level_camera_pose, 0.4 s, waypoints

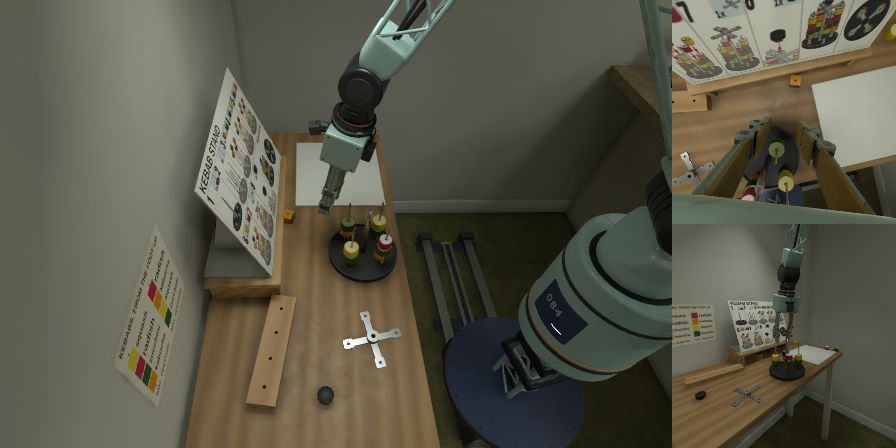R 21 722 685, -16 99 4, 31 1 95, 53. Base. Camera 874, 4 77 64, 100 -5 0
R505681421484599504531501595053 B500500500

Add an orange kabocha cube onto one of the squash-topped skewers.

R483700435471596502507500600053
